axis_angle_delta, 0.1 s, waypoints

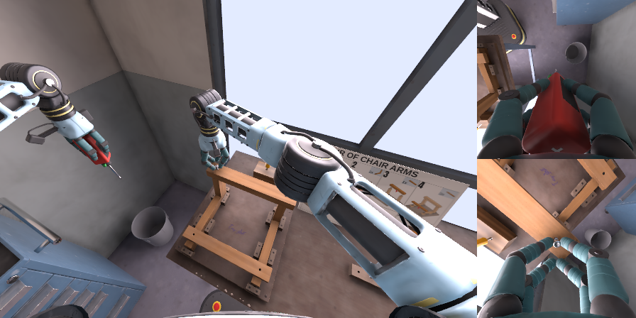R 526 85 235, -8 -2 -100, -31 95 0, 8, tips 19 -11 131, 19 13 132, -19 6 130, -19 -8 131. L 502 452 317, -1 0 -100, 46 89 0, 17, tips 19 16 130, 19 -17 130, -19 -18 130, -19 18 130. Base. Head 0 49. Camera 132 4 706, 66 0 -75, 0 -100 0

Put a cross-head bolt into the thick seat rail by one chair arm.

right position: 0.0 0.0 -0.2; rotation: -0.72 0.69 -0.06 0.8; gripper: 2.3; thumb: 0.0 -0.8 0.0; index: 0.0 0.7 0.0; middle: 0.0 1.3 0.1; ring: 0.0 -1.0 0.0
left position: 0.0 0.0 0.2; rotation: 0.13 -0.56 -0.82 0.5; gripper: 0.2; thumb: -0.2 -2.7 -1.4; index: 0.3 4.3 -3.3; middle: 0.3 4.4 -3.4; ring: 0.3 -4.4 -3.6
base: 0.0 0.0 0.0
head: 0.2 0.0
